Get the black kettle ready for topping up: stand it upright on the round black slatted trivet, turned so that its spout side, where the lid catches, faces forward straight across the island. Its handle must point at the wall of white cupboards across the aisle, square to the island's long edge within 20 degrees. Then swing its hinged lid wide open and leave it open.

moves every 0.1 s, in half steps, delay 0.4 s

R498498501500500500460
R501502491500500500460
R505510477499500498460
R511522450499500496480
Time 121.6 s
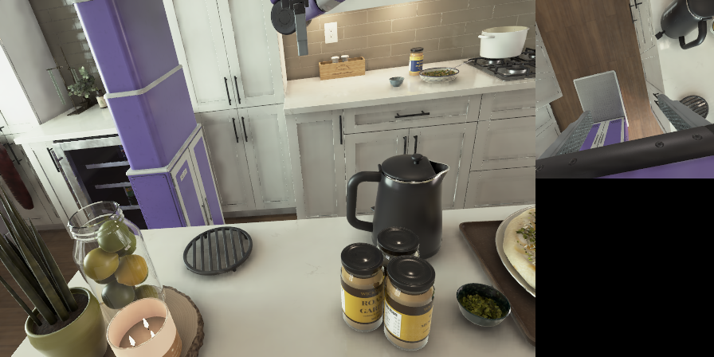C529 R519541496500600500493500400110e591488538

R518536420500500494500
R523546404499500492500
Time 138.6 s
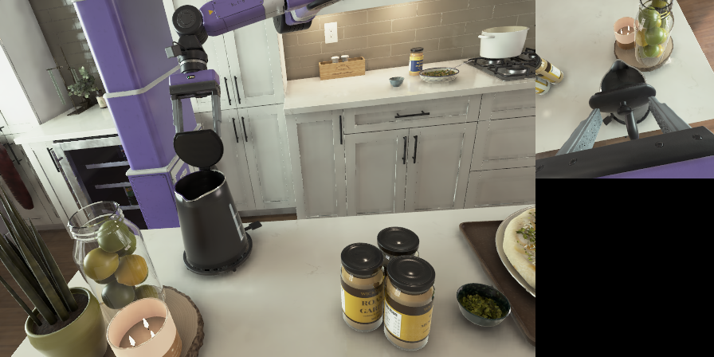C529 R450572439497585447400500506079e534503496

R501458527e504488507
R501476515e504508501
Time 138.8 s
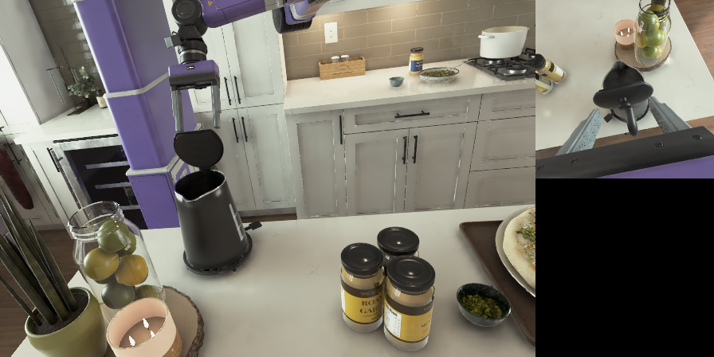C529 R450566443497585447400500506079e535499497

R501490508
hold
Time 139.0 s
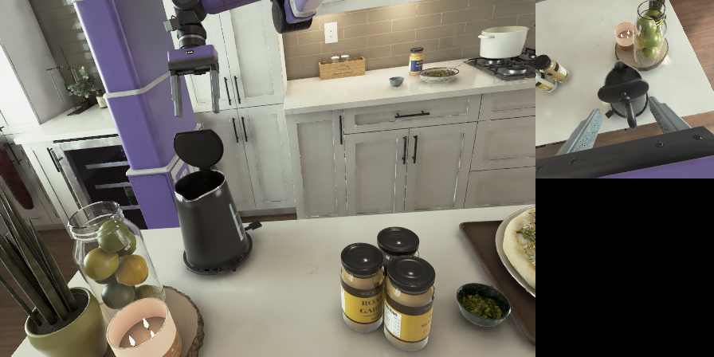C529 R450558448496585447400500506079e536493499

hold
hold
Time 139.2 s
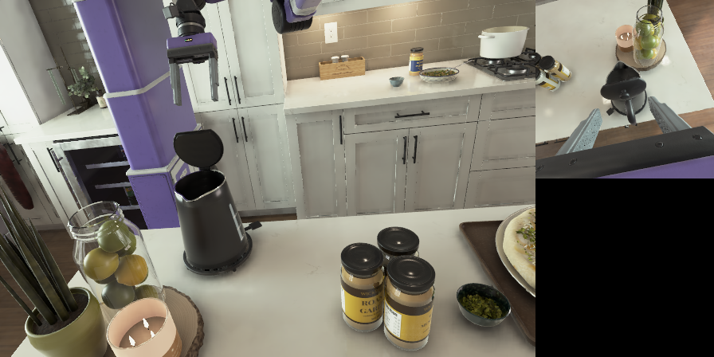C529 R450553451497585447400500506079e537492500

hold
hold
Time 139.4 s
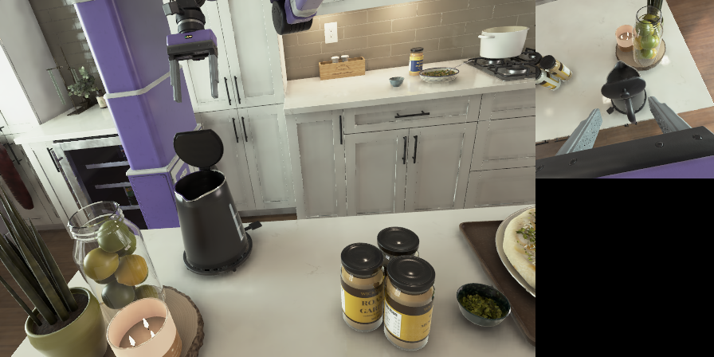C529 R450552451497585447400500506079e537492500

R498498501
hold
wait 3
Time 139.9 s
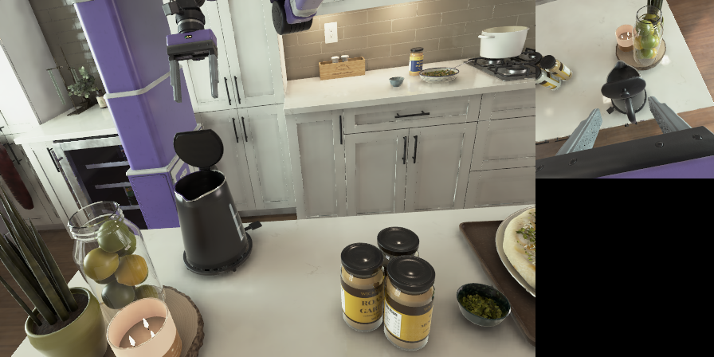C529 R450552452497585447400500506079e537492500

hold
hold
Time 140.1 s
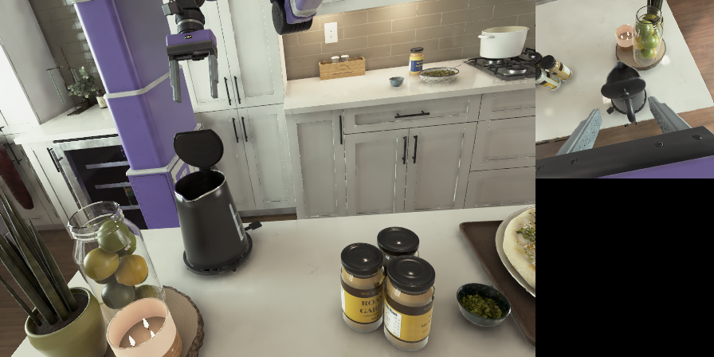C529 R450552451497585447400500506079e537492500

hold
hold
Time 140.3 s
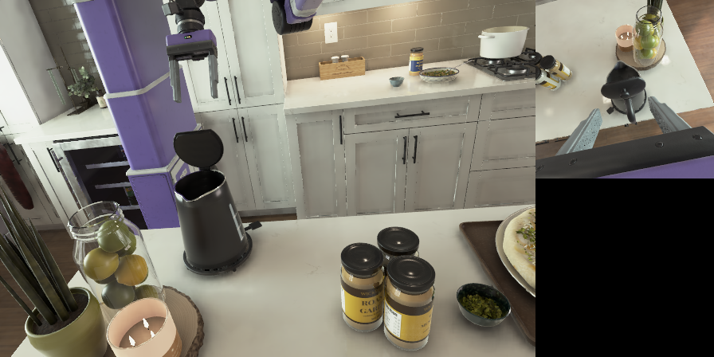C529 R450552451497585447400500506079e537492500

hold
hold
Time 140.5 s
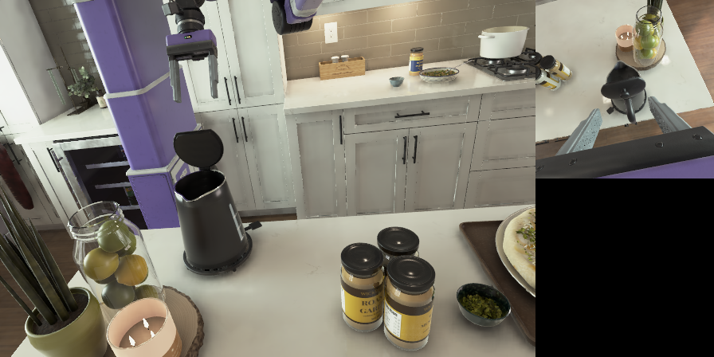C529 R450552451497585447400500506079e537492500

hold
hold
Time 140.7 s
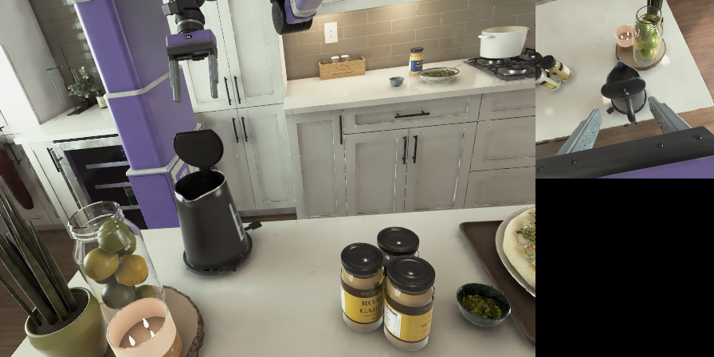C529 R450552451497585447400500506079e537492500

done
